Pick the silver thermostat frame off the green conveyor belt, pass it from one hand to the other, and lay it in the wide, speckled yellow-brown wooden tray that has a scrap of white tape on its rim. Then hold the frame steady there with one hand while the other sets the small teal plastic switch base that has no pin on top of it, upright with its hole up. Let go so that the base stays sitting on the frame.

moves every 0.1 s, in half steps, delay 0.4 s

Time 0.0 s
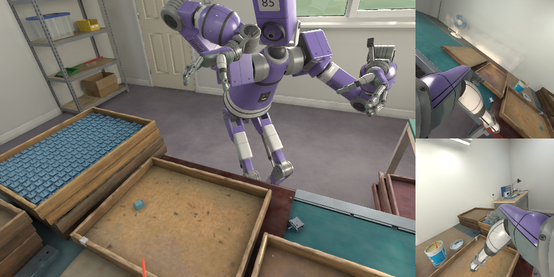C535 R492565415476562425404472507096t515488623i521606624m504606625r487607622e469525488 L607589420415546476470494595096t515512623i521394624m504394625r487393622e665628493

hold
Rm500498500
Ri498500500m500481499r500489501
Ri496500500m500456485r500458494
Ri495500500m502446462r502437467
Rm502461457r503451448
Ri498500500m502484471r502480459
Rr501497481
Rm500499494r500499493
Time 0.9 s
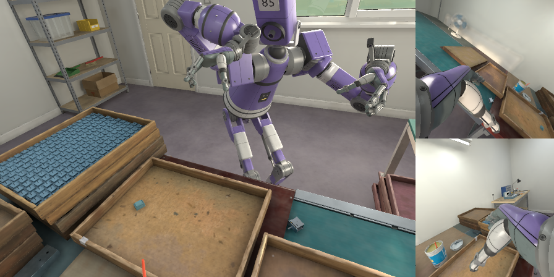C535 R492565415476562425404472507080t515488623i517606624m504559608r488560612e469525488 L607589420415546476470494595096t515512623i521394624m504394625r487393622e665628493

Rm500500495r500500495
Lm500502500
Li498500500m500519499r500511501
Li496500500m500544485r500542494
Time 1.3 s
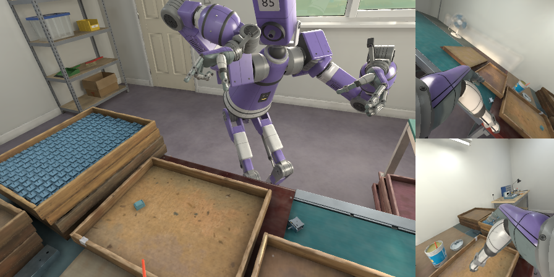C535 R492565415476562425404472507072t515488623i515605624m506543578r490539570e469525488 L607589420415546476470494595096t515512623i521394624m504394625r487393622e665628493

Li495500500m502554462r502563467
Lm502539457r503549448
Li498500500m502516471r502521457
Lr501502478
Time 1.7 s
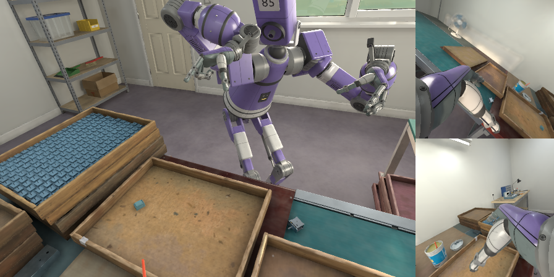C535 R492565415476562425404472507072t515488623i515606624m506544574r490540567e469525488 L607589420415546476470494595091t515512623i519395624m504418622r487412622e665628493

Lm500501494r500499492
Lm500500495
R500506500 L500506500r500500499
R501518498e501518496 L500520500e507512504
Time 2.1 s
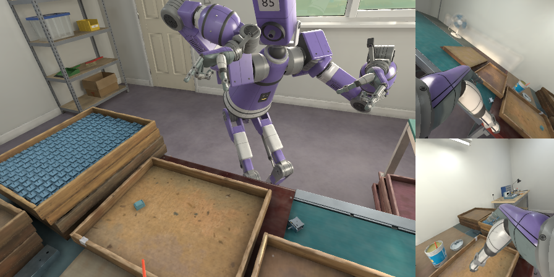C535 R492565415476562425404472507072t515488623i515606624m506544574r490540567e469525488 L607589420415546476470494595072t515512623i515395624m506456579r490460569e665628493

R503536495502500499500e501536491 L501536498e514526504
R503552491504500501500e504542484 L501548498e514536506
R502556487505500503500e508538479 L500550500500500500500e511538509
R505554488e508538479 L500548500e510538505
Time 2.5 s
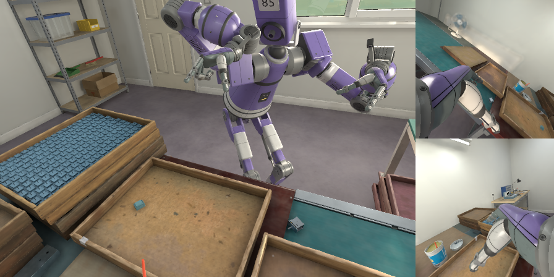C535 R493568414476562425404472507072t515488623i515606624m506544574r490540567e469527487 L607593420415546476470494595072t515512623i515394624m506456574r490460566e666629494

R505552488504500501500e507540481 L500542500e510536499
R505550488504500501500e505540484 L500538500e510534499
R503546489504500501500e504540486 L500534500e511532496
R502532493502500501500e503538495 L499520502e514522490
